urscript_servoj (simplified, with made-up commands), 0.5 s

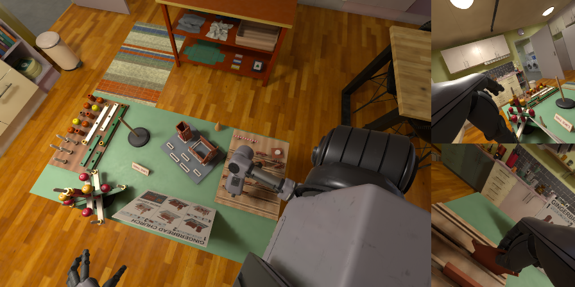R joints -28 3 110 38 -94 -108, 160 -192 117, 0 0 -100, -30 95 0, 4, tips 15 37 125, 21 56 126, 5 56 126, -11 40 66, -27 37 60. L joints -29 6 140 13 -43 10, 394 238 394, 50 -28 -82, -87 -9 -49, 96, tips 15 12 123, 26 -105 124, 5 -106 125, -16 -106 122, -40 -102 103. Torso joints 714. Base. Head -59 69. Camera 189 -48 1001, 19 -31 -93, -85 -52 0
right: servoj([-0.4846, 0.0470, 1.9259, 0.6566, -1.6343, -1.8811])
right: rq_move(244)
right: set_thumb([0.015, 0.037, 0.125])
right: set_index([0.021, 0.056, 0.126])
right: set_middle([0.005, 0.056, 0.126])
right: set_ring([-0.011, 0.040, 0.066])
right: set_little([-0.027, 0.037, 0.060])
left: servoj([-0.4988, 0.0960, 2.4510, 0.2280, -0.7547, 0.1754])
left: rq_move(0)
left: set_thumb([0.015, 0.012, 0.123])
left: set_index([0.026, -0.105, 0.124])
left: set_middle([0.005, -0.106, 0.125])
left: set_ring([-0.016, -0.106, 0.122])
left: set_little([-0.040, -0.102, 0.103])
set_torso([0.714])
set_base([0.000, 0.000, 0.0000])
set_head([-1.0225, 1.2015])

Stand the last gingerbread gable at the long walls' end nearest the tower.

right: servoj([-0.4958, 0.0496, 1.9716, 0.6604, -1.6603, -1.8591])
right: rq_move(255)
right: set_thumb([0.017, 0.056, 0.118])
right: set_index([0.020, 0.046, 0.123])
right: set_middle([0.005, 0.048, 0.122])
right: set_ring([-0.011, 0.040, 0.064])
right: set_little([-0.027, 0.037, 0.057])
set_base([0.000, 0.000, -0.0001])
set_head([-1.0215, 1.2014])
